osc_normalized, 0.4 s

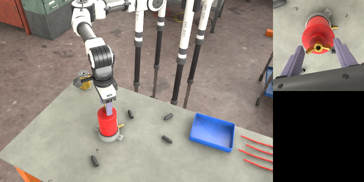R 791 164 169, -1 0 -100, -49 -87 1, 58. Camera 1217 595 808, -60 -41 -68, -58 81 2

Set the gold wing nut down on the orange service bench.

[0.000, 0.000, 0.000, 0.000, 0.000, 0.000, 0.33]
